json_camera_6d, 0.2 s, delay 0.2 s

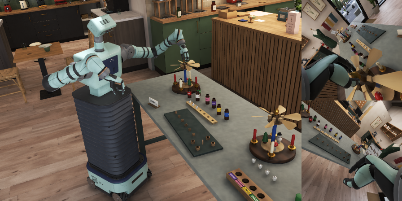R -161 -37 1401, 10 89 45, 99 -6 -10, 10, tips 13 24 104, 12 55 106, 6 37 62. L 254 -305 2073, 9 89 44, -46 -35 82, 20, tips 12 -23 105, 17 -56 106, 3 -54 105. Base. Camera 928, -10 -89 -45
{"right": {"position": [-0.161, -0.037, 1.401], "rotation": [0.064, -0.462, 0.885, 0.993, -0.059, -0.102], "gripper": 0.010, "thumb": [0.013, 0.024, 0.104], "index": [0.012, 0.055, 0.106], "middle": [0.006, 0.037, 0.062]}, "left": {"position": [0.254, -0.305, 2.073], "rotation": [-0.885, 0.275, -0.375, -0.456, -0.353, 0.817], "gripper": 0.020, "thumb": [0.012, -0.023, 0.105], "index": [0.017, -0.056, 0.106], "middle": [0.003, -0.054, 0.105]}, "base": [0.000, 0.000, 0.000]}

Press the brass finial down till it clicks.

{"right": {"position": [-0.161, -0.038, 1.401], "rotation": [0.064, -0.462, 0.885, 0.993, -0.059, -0.102], "gripper": 0.010, "thumb": [0.013, 0.023, 0.104], "index": [0.012, 0.055, 0.106], "middle": [0.006, 0.036, 0.061]}, "left": {"position": [0.254, -0.305, 2.073], "rotation": [-0.885, 0.275, -0.375, -0.456, -0.353, 0.817], "gripper": 0.028, "thumb": [0.013, -0.019, 0.105], "index": [0.018, -0.060, 0.105], "middle": [0.003, -0.059, 0.105]}, "base": [0.000, 0.000, -0.001]}
